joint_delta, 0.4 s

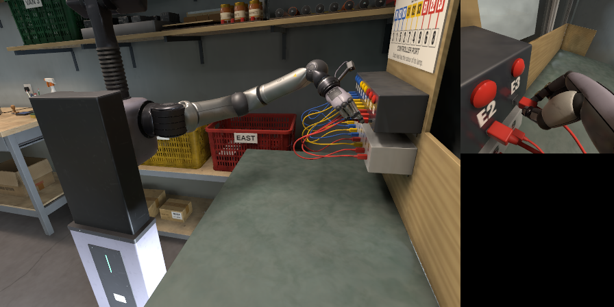R joints 86 28 -113 78 70 -68 85, 177 -710 296, 1 -63 -77, -100 -7 5, 1, tips 15 31 103, 13 51 105, 6 38 53, -8 37 47. Torso joints 740. Base. Camera -621 -619 521, 86 33 -39, 33 -94 -7

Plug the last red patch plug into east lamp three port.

R492519496474512492509499t504533480i508465478m500500500r500500500 T501
